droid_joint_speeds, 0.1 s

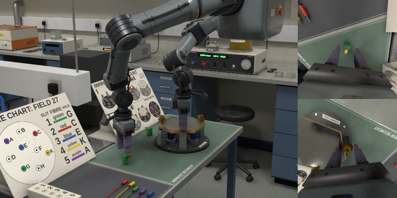R joints 58 -9 -107 87 -76 -31 155, 236 105 120, 0 0 -100, -53 85 0, 41. L joints 68 52 -116 94 -47 -16 11, 382 331 72, 0 0 -100, 89 -46 0, 44. Torso joints 687. Base. Camera -481 1535 695, 51 -82 -27, -85 -52 -2

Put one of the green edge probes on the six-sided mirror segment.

[0.61, 0.23, -0.39, 0.66, 0.33, 0.40, -0.44, 0.56, -0.22, -0.20, -0.08, -0.26, 0.26, -0.10, -0.14, 0.53, 0.021, 0.000, 0.000, 0.00]
